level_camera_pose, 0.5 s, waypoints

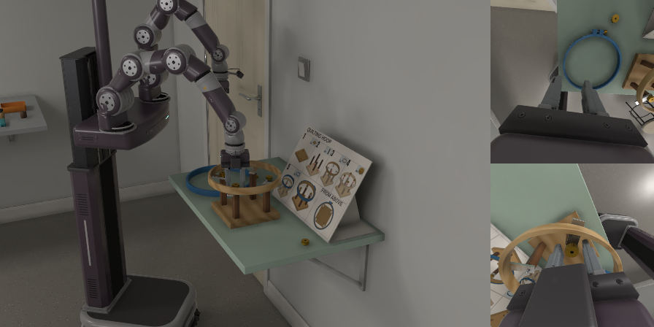R -41 824 1872, -1 100 0, -100 -1 -7, 39. L -105 690 2338, -1 100 -1, 29 0 -96, 39. Base. Camera 972, 0 37 93, 100 1 0
R490706718499600500400499493039 L474673834499600499529500404039 B500500500

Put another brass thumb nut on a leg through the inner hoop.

R490699718499600500400499493039
